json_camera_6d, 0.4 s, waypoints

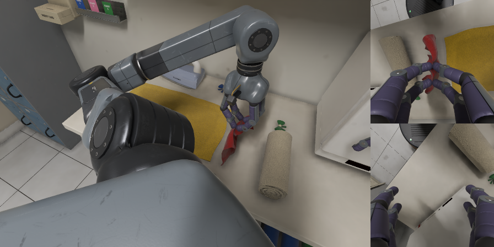R 495 115 437, 0 66 75, -32 -71 62, 151, tips 22 -87 176, 22 87 176, -22 87 176, -22 -87 176. L 172 -7 596, 9 70 71, -77 -40 49, 0, tips 22 9 175, 22 -9 175, -22 -9 176, -22 10 175. Head 71 49. Camera 603, 0 -66 -75
{"right": {"position": [0.495, 0.115, 0.437], "rotation": [-0.947, 0.241, -0.211, -0.321, -0.714, 0.623], "gripper": 0.151, "thumb": [0.022, -0.087, 0.176], "index": [0.022, 0.087, 0.176], "middle": [-0.022, 0.087, 0.176], "ring": [-0.022, -0.087, 0.176]}, "left": {"position": [0.172, -0.007, 0.596], "rotation": [-0.629, 0.590, -0.506, -0.772, -0.402, 0.492], "gripper": 0.000, "thumb": [0.022, 0.009, 0.175], "index": [0.022, -0.009, 0.175], "middle": [-0.022, -0.009, 0.176], "ring": [-0.022, 0.010, 0.175]}, "head": [1.244, 0.854]}

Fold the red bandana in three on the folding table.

{"right": {"position": [0.495, 0.115, 0.437], "rotation": [-0.947, 0.241, -0.211, -0.321, -0.714, 0.623], "gripper": 0.151, "thumb": [0.022, -0.087, 0.176], "index": [0.022, 0.087, 0.176], "middle": [-0.022, 0.087, 0.176], "ring": [-0.022, -0.087, 0.176]}, "left": {"position": [0.164, -0.039, 0.535], "rotation": [-0.701, 0.538, -0.468, -0.697, -0.376, 0.611], "gripper": 0.000, "thumb": [0.022, -0.012, 0.163], "index": [0.022, 0.022, 0.157], "middle": [-0.022, 0.024, 0.157], "ring": [-0.022, -0.022, 0.158]}, "head": [1.244, 0.853]}
